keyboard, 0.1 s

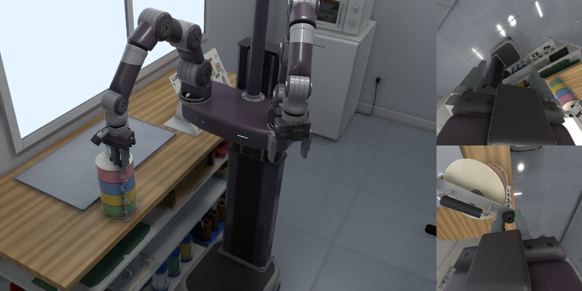R -285 910 1222, 1 100 0, 91 -1 -42, 25. L 240 787 1118, 0 100 0, -97 0 -24, 94. Base. Camera 1174, 2 56 83, 100 -4 0

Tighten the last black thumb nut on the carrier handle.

R> x3
